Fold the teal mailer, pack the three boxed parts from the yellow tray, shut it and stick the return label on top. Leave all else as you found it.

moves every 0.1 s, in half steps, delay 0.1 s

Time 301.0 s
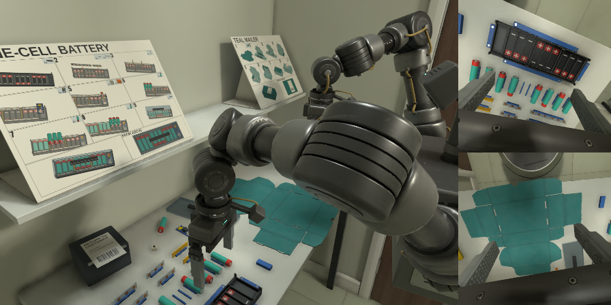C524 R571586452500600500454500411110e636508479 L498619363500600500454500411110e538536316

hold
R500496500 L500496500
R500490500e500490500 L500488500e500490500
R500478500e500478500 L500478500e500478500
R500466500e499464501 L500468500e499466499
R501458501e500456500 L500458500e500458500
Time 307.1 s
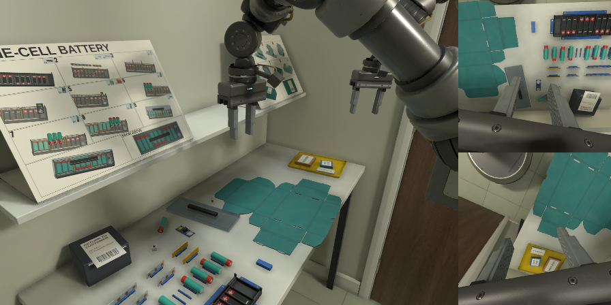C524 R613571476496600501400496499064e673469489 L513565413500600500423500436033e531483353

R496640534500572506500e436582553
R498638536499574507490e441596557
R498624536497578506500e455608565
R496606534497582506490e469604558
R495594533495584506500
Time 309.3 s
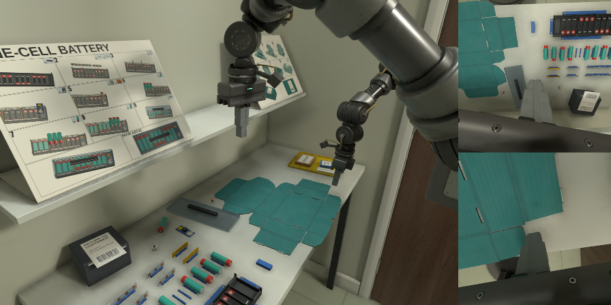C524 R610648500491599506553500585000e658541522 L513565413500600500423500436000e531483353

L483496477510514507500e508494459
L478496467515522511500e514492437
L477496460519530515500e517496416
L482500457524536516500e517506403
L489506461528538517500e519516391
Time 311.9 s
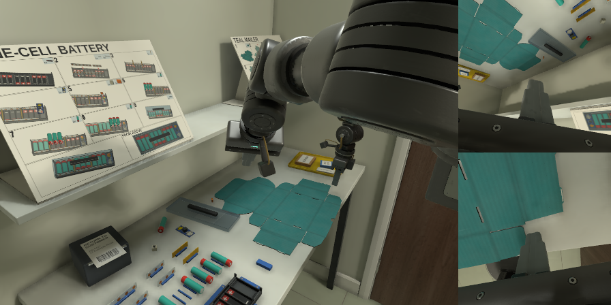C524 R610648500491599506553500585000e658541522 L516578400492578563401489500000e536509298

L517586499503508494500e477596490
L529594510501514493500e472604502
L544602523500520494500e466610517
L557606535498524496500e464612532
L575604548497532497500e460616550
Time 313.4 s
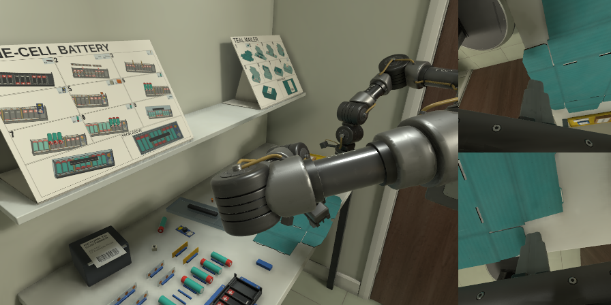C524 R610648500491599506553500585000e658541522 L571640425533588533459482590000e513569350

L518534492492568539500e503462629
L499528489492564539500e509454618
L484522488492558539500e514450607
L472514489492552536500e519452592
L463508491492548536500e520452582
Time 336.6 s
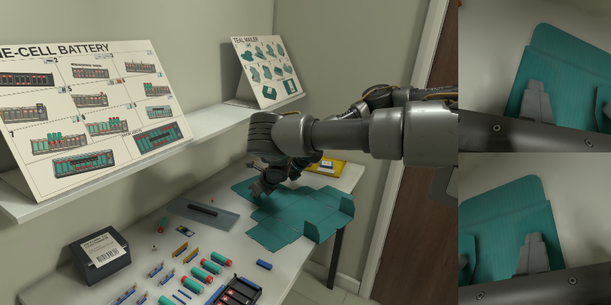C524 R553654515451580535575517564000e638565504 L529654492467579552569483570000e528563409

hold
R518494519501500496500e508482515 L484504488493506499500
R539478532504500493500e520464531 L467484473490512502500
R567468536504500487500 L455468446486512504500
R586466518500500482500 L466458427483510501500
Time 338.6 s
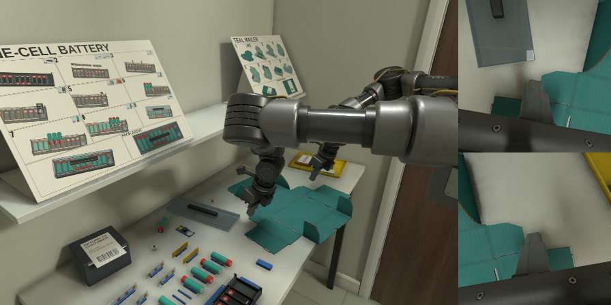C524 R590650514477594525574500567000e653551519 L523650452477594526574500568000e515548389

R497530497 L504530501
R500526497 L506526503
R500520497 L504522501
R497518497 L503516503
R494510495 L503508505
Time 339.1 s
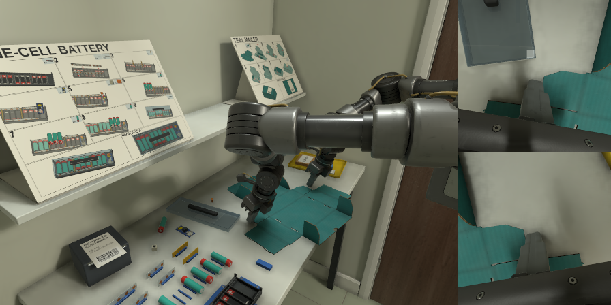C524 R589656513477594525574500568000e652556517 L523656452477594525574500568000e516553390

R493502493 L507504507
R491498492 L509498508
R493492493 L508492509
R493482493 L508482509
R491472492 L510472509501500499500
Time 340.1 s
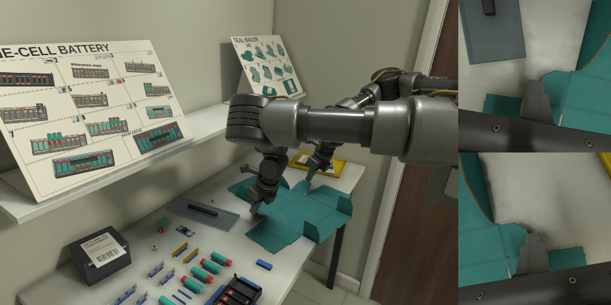C524 R586648511476594524573501568000e650552517 L526648455477594526573499568000e517549392

R469482472485500514500 L530482530515502484500
R475492477488500511500 L523492523
hold
L503498503501500499500
hold
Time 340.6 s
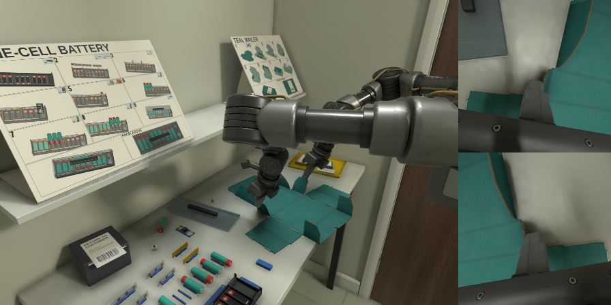C524 R581645506469593517573512567000e652551518 L530645459485593532573488567000e515548390

hold
hold
R485502487495500506500e499500499 L515504513505500494500e502502504
R473504473489500509500 L530506527509500490500
R464508462 L539508535508500491500
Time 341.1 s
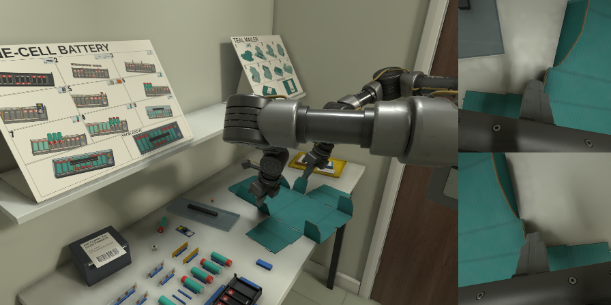C524 R579645505466593515573516567000e652551518 L532645461487593535573485567000e515548390

R461514462 L540512536
R461522462 L537520536
R466530469503500500500 L533530532499500501500
R475536477 L524538524
R485540487 L514540515499500501500
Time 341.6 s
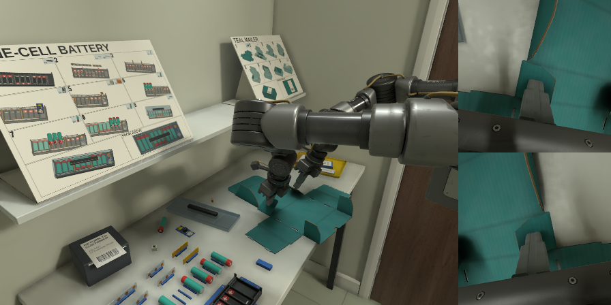C524 R570650496465593513572518567000e645556512 L542650469489593536572482567000e519553398

R493534493 L506534505
R499524499 L501524501
R500512500 L500514500
hold
hold
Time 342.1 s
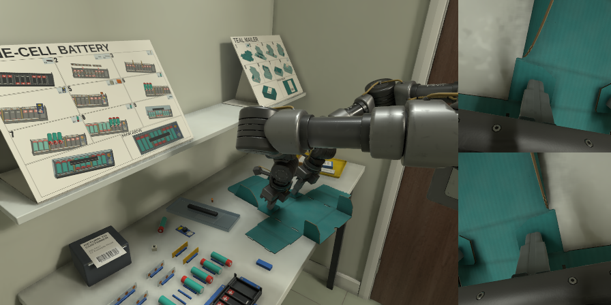C524 R569655495464592514572518567000e642561509 L543655471489592537572482567000e522558401

R521492519503498494500 L479492478495500503500
R547474537507498490500 L459474453492500506500e480464471
R579464549511500488500 L446464422489500509500e467456447
R601466543511500488500 L452466401489500509500e465458434
R617478535509500487500 L458478385491500508500e466472418
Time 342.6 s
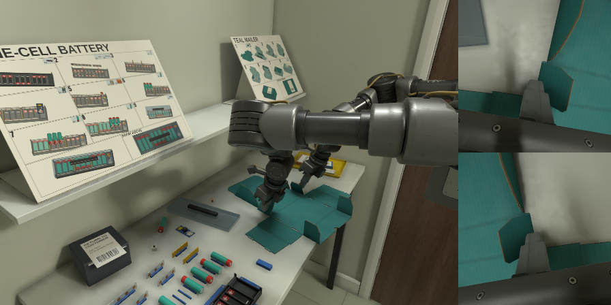C524 R580650502470594518573510568000e647556514 L535650460485594531573489568000e518553395

R623488530508500485500 L464486379492500506500e468476410
R623492527506500487500 L466494376490500505500
R620494525506500487500 L469496378490500505500
R602494521507500490500e553482528 L475496399492500503500
R575496516505500491500e532484515 L483494429495500503500
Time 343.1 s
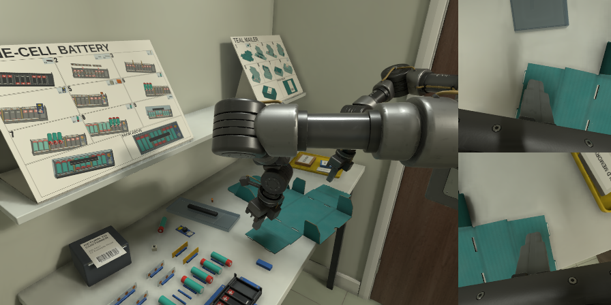C524 R610647509480595524573498568000e663549524 L526647430480595524573498568000e511547373

R540500509 L489498461
R514500505
hold
hold
hold
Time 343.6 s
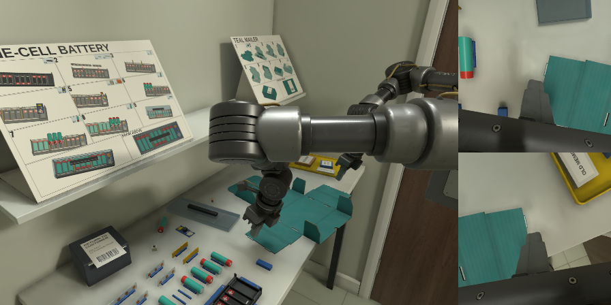C524 R617647510483595526573495568000e668547527 L524647423479595523573500568000e509546364

R501522499 L506522503
R503544500 L509544505
R503550500 L506548505
R500536500 L503536505
R497524497 L503524503
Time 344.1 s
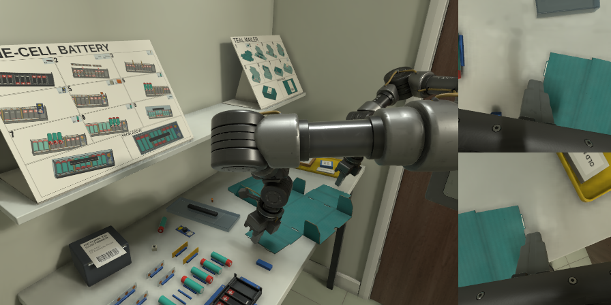C524 R617654510483595526573495568000e668553526 L525654424479595522573500568000e510551367

R497514495 L504514501
R494508492 L507508504
R493504493 L509504508e501496517
R493498493 L510500509e501496514
R493492496 L510494509e500496508
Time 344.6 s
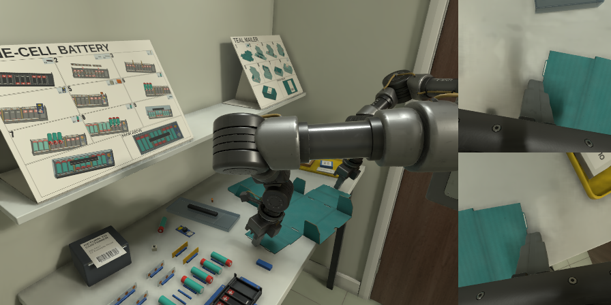C524 R616657509483595526573494568000e666556525 L526657425478595522573501568000e510553369

R491482495 L508484509e497488503
R490472491 L508472509
R489466485 L512466511
R485466484496500504500 L516466515503500497500
R482470481491500510500 L521468519507500493500
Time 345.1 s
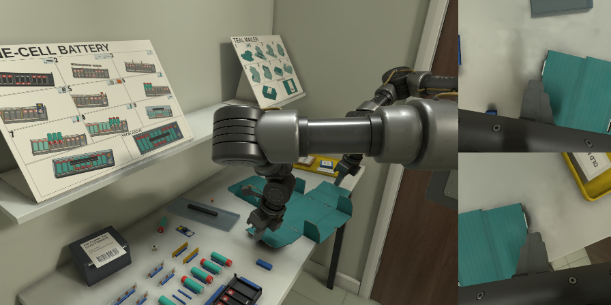C524 R616651509484595527573493568000e665552525 L527652426478595522573501568000e510550370

R478474480481500518500 L523472523511500488500
R472476475477498523500 L528476528516502482500
R469480472477498523500 L531480531519502479500
R475490477484500518500 L524490524515500484500
hold
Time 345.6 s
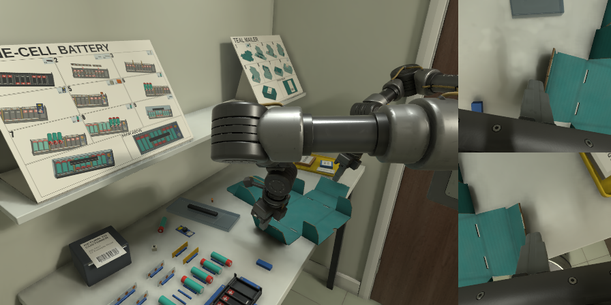C524 R611645504470594514572513568000e673550528 L532645430488594531573487568000e509547365

R494500497497500503500 L502500504503500497500
hold
hold
hold
R485500484495500503500 L514500515504500496500
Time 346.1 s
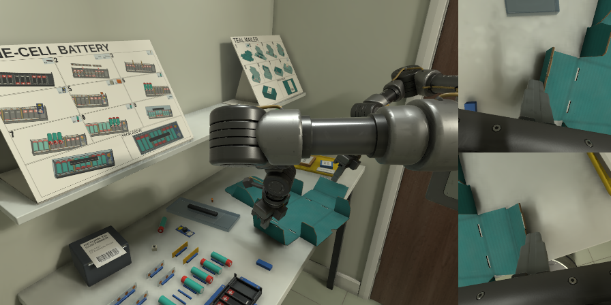C524 R610645504468594513572515567000e675551529 L533645431490594533572484568000e509548364

R472500472491500508500e488504495 L528502528507500493500
R464502465 L534504534
R473504473501498499500 L527506524499500501500
R509500502513500488500 L494498489489500512500
R544486532522500479500 L464484457481500521500
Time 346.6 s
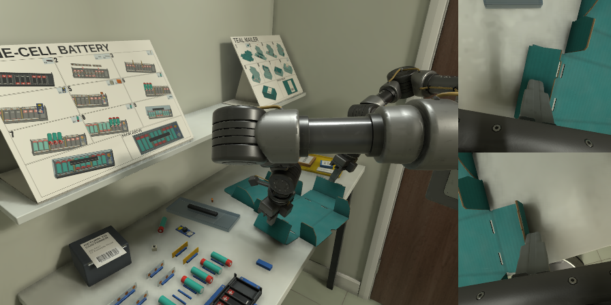C524 R604645498467594510572518567000e670552527 L538645436491594534572482567000e510549369

R550462537520500480500 L460462451481500521500e504446517
R532444524515500486540 L476446470485500516540e504444522
R506456503508500491540 L498456496492500509540e506458535
R487476488504500496540 L514476515496500504540e509480538
R482492487501500499540 L514492515499500501540e507490531
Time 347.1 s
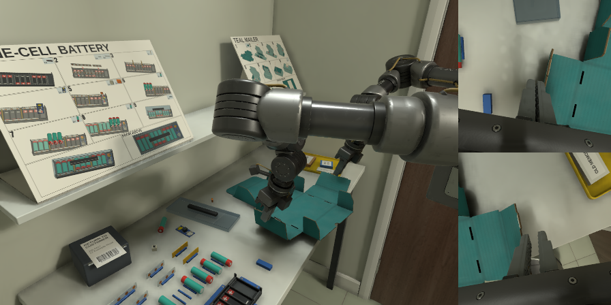C524 R612637503479595522573500569019e665541525 L533637430479595523573499568009e511539374

R490496493500500500536 L506498508500500500540e504494514
L501500501500500500531e500502503
hold
hold
hold
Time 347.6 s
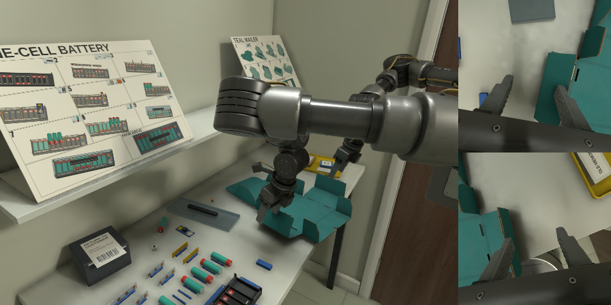C524 R610636502479595523573500568062e662541524 L534636431479595523573500568061e512538378

hold
R492500485 L491498489
R486504471500502500500 L486502480500502500500
R484524473 L489524482
R489544485 L495546493
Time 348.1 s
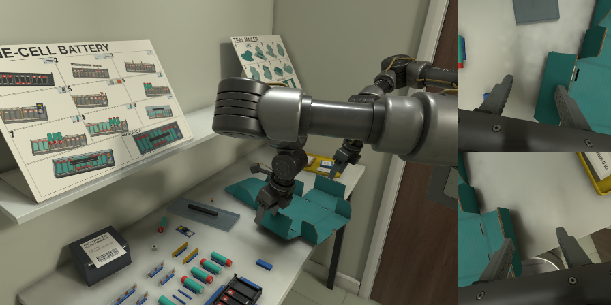C524 R608637499479595523573500568062e659541523 L533637429479595523574500568061e511539375

R496556496 L501556501
R497552497499500501468 L508548509500500500469
R489536488 L518532516
R477518477500500500460 L524518521500500500460
R475504474500500500460 L524506521501500499460e512502538
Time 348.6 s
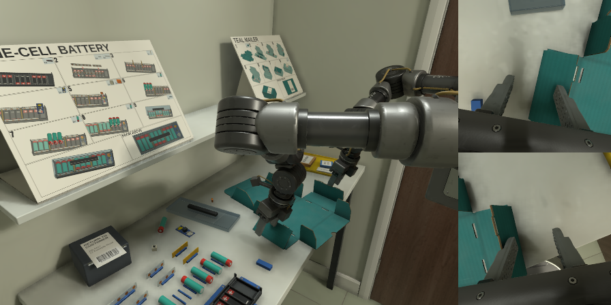C524 R606648496479595522574500568045e656550521 L535647431479595523574500568051e511547377

R478498480500500500462 L518498516500500500460
R487490488e481484488 L512488511500500500470
R494480495e488478492 L507480507
R494464495 L509466508
R488454489 L516454515
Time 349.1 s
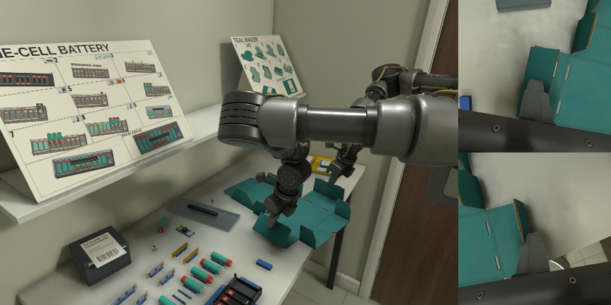C524 R602645493479595523574500568000e650549517 L538645434479595523574500568000e513546383

R478446483 L527446530
R472450477 L539448538
R464458471 L544458544
R464470471e460468467 L544470544
R470482476e469470472 L536484538500498500500
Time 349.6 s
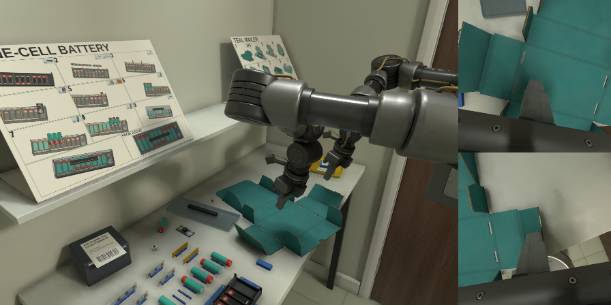C524 R595634487479595522574501568000e645540514 L546633442479595523574500567000e517537393

R482492487500498500500e481488483 L525492526
R505500507e506502505 L506500505
R524508527e524506521 L487506488
R542522543 L467524471
R548536546500500500522 L458536460500500500522
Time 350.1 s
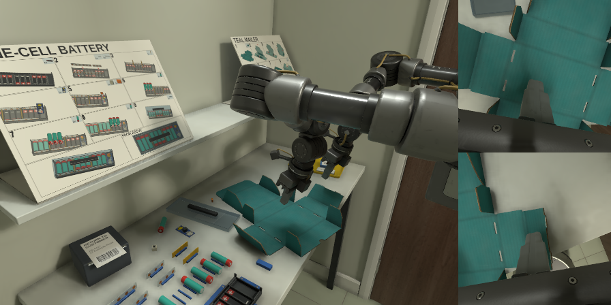C524 R595633488479595522573500568000e643537512 L548633444479595523573500568000e520536400

R539538538 L463540464e476528452
R525530526500500500540 L475530474500500500540
R515502513500500500540 L487500488500500500540
R509472505500500500534 L495470493500500500535
R501440501 L500440500
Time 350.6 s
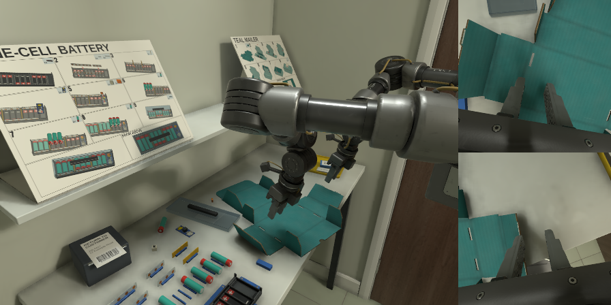C524 R603638495479595522573500568038e652542519 L541638438479595523573500568036e515541389

R499428499 L503430500
R498448496 L503450503
L501480501
hold
hold
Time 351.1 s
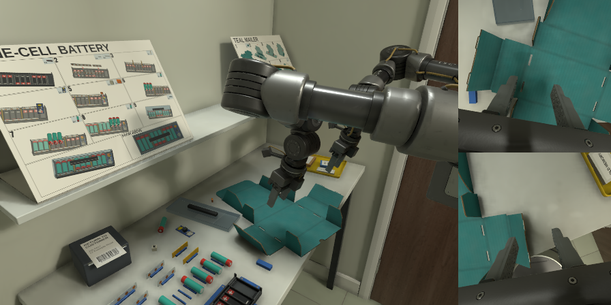C524 R603627495479595522573500568050e653533519 L542627438479595523573500568050e515532388

hold
R497512492 L479506484500502500512
R492526482500504500500 L459514468500504500500
R486538474 L439524454500504500500e474520412
R481542470501506499500 L430528446500506500500e478520405
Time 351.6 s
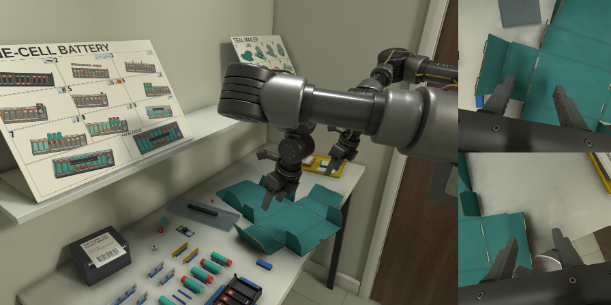C524 R602631493479595522574501567050e651535518 L537629434479595523574500567062e513533382

R484546470500506500500 L426528445500506500500e481520395
R486544471500506500500 L429524447500506500500e486524399
R489536477500506500500 L444520455500506500500e492518415
R490528481 L459518468
R495530488 L478534483
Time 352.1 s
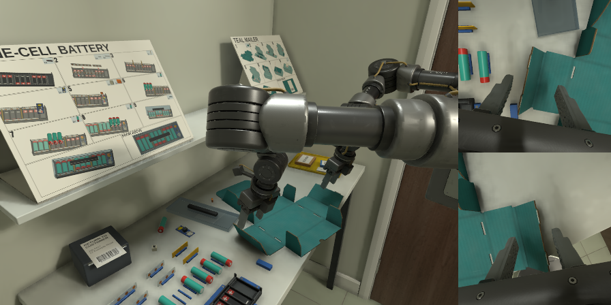C524 R598641486481595524577500563050e643544512 L520635422481595524578500563062e509538359

R496532496 L494548497
R499532499 L504554504
R496524499 L507548507500500500468
R493514493 L516532512
R488502489 L525516520500500500460
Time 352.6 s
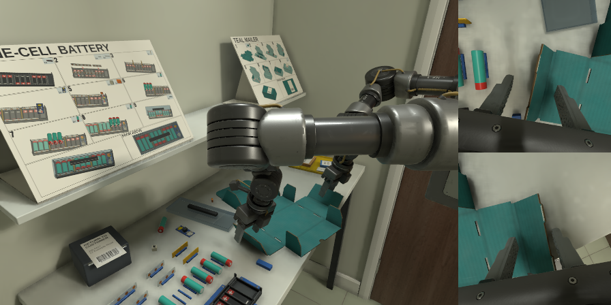C524 R596648485481595524577500563050e641550510 L519647421481595523578500563053e509546358

R482492484 L527504521501500501460
R479488481500500500480e476486479 L521498519501500501468
R487496488
R499506499500500500460 L504498504
R500508497500500500467 L501498501
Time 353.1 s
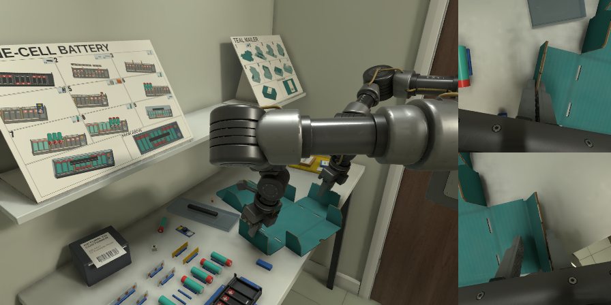C524 R593647482481595524577500563026e637549506 L523648425480595524578500563002e509548364

R493502493
R491498492
hold
hold
hold
